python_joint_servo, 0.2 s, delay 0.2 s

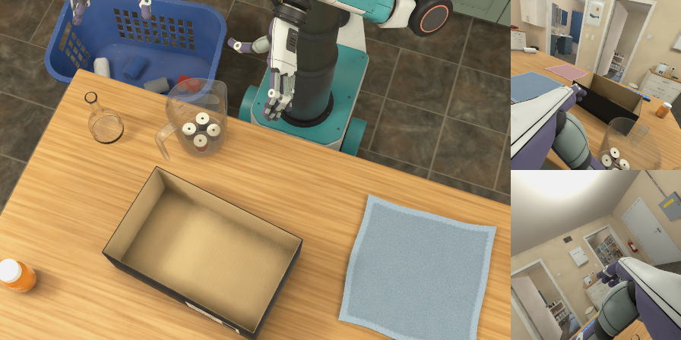R joints -7 0 17 143 17 -42 63, 461 -253 327, 86 49 -12, 51 -81 30, 93, tips 15 -10 122, 21 103 119, 4 105 123, -13 105 119, -28 101 98. L joints 11 12 -47 132 -24 -84 105, 440 -27 184, 53 -60 -60, -75 -66 0, 93, tips 15 37 105, 21 -131 99, 4 -132 103, -13 -133 99, -32 -124 77. Torso joints 524. Camera 988 208 1236, -34 -14 -93, -34 94 -1
right.servo_j([-0.116, 0.006, 0.292, 2.499, 0.291, -0.730, 1.093])
right.gripper.move(0.093)
right.move_thumb(0.015, -0.010, 0.122)
right.move_index(0.021, 0.103, 0.119)
right.move_middle(0.004, 0.105, 0.123)
right.move_ring(-0.013, 0.105, 0.119)
right.move_little(-0.028, 0.101, 0.098)
left.servo_j([0.200, 0.217, -0.813, 2.307, -0.427, -1.459, 1.828])
left.gripper.move(0.093)
left.move_thumb(0.015, 0.037, 0.105)
left.move_index(0.021, -0.131, 0.099)
left.move_middle(0.004, -0.132, 0.103)
left.move_ring(-0.013, -0.133, 0.099)
left.move_little(-0.032, -0.124, 0.077)
torso.move(0.524)

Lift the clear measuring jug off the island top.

right.servo_j([-0.111, 0.007, 0.289, 2.495, 0.290, -0.731, 1.092])
left.servo_j([0.194, 0.217, -0.835, 2.267, -0.438, -1.451, 1.843])
